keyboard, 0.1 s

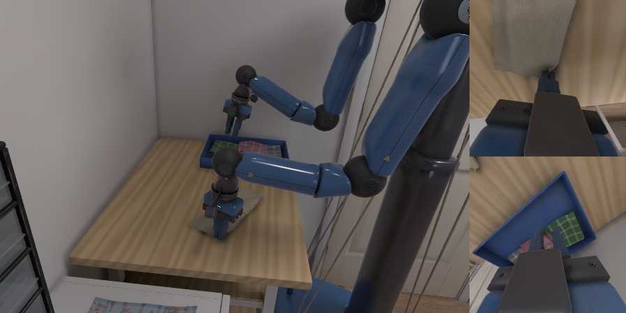R 17 446 1121, -17 99 3, -85 -16 50, 22. L -4 565 668, -4 100 2, 87 5 -50, 2. Base. Camera 583, 3 44 90, 100 -6 0

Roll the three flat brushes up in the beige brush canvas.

L> s3
